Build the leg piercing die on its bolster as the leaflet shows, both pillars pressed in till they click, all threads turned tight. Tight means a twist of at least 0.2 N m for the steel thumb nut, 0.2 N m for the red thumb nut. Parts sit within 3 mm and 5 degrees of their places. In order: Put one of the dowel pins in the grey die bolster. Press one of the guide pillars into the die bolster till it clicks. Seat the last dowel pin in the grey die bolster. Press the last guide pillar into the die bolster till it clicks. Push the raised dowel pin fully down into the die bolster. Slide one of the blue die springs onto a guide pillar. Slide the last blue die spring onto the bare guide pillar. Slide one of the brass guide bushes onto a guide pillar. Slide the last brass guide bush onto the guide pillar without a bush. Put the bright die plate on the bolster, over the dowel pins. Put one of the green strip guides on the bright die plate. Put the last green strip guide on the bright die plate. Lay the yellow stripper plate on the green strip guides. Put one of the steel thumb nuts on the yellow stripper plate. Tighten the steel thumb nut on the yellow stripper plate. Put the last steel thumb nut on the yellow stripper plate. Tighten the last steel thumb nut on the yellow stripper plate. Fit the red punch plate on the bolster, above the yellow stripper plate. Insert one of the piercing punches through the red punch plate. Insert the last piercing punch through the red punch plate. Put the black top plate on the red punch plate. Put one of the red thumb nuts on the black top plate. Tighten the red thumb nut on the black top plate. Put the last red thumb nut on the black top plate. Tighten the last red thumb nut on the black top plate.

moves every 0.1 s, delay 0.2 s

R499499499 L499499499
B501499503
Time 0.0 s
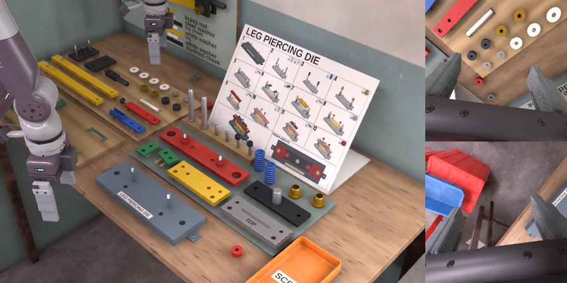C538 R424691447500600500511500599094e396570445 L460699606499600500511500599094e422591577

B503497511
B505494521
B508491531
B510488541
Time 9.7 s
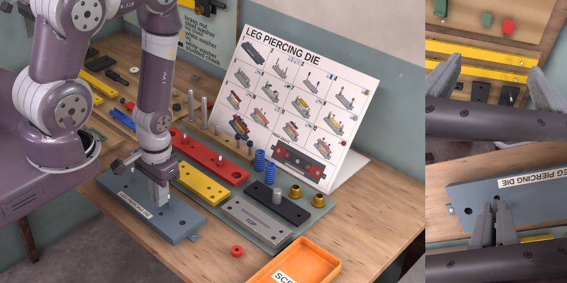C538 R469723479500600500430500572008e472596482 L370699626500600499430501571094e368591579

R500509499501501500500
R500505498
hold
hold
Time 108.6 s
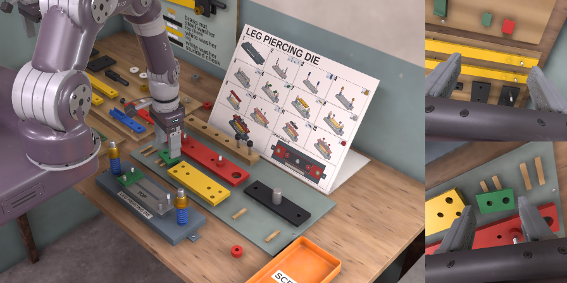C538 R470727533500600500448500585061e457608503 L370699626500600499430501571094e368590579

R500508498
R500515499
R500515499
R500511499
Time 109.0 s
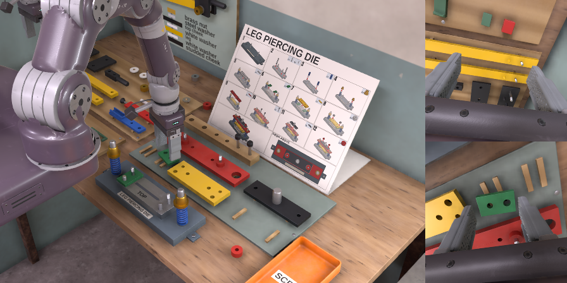C538 R470729533500600500448500585061e458609504 L370699626500600499430501571094e368590579

R500506499
hold
hold
hold
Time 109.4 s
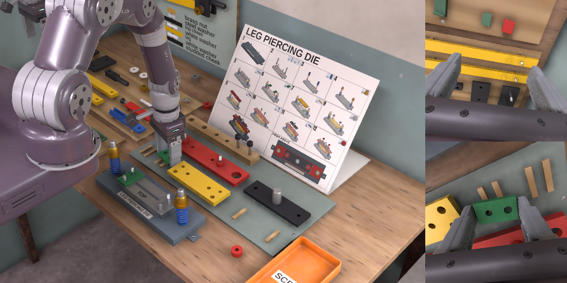C538 R470734533500600500448500585061e458614505 L370699626500600499430501571094e368590579

R500499499500500500460
R500499499500500500460
R500499499500500500490
R500499499500500500490
R500499499500500500490
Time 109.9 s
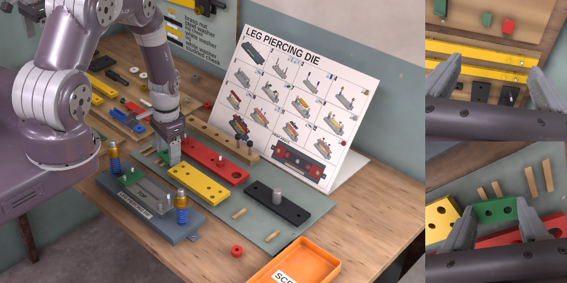C538 R470734533500600500448500585055e458614505 L370699626500600499430501571094e368590579

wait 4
R500489499
R500479498500499500500
R500477496500493500500
R500479493500486500500
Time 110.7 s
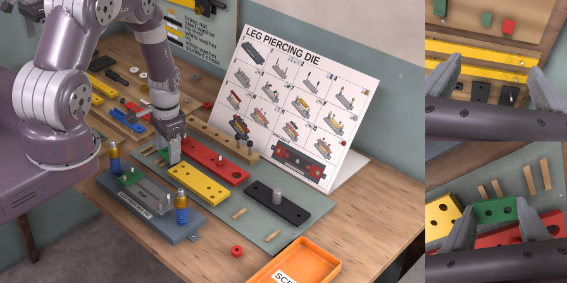C538 R470731533500600500447500585056e458612505 L370700626500600499430501571094e368590579

R500482489500483500500
R500485486500482500500
R501487484500482500500
R501489482500482500500
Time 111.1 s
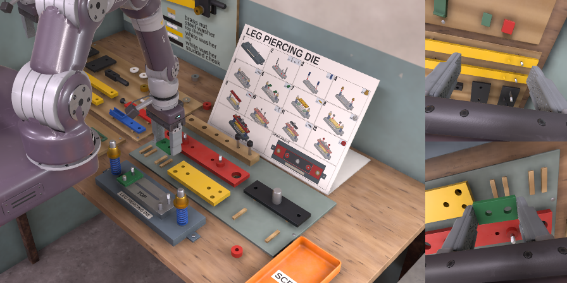C538 R470722530500600500431500572056e457604501 L370699626500600499430501571094e368590579

R500491480499482500500
R500492480499482500500
R501492480500483500500
R501493480500483500500
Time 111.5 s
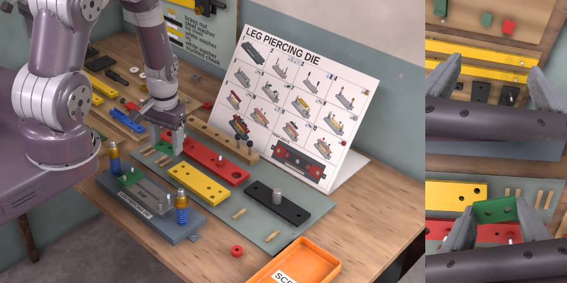C538 R471718522500600500413500550056e457598497 L370699626500600499430501571094e368590580

R500494480499482500500
R500495479499482500500
R501495479500482500500
R501496480500482500500
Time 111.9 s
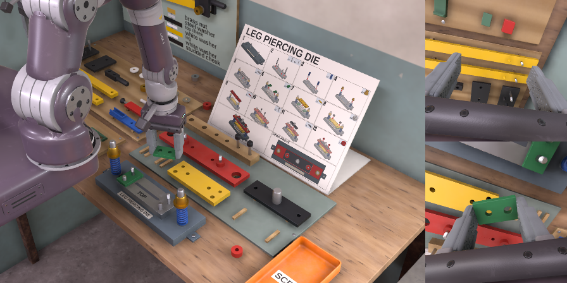C538 R471715514500600500403500524056e458593492 L370699626500600499430501571094e368590580

R501496480500483500500
R500497479500483500500
R500498479500482500500
R501498479499482500500
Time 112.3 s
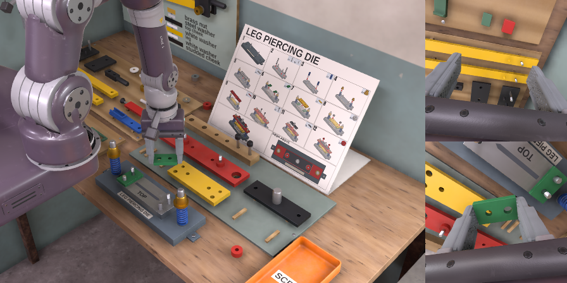C538 R471714505500600501400500497056e459590488 L370699626500600499430501571094e368590580

R501498479499482500500
R500499479500482500500
R501500479500482500500e505499489
R501500479500483500500e502501485 Le500501500
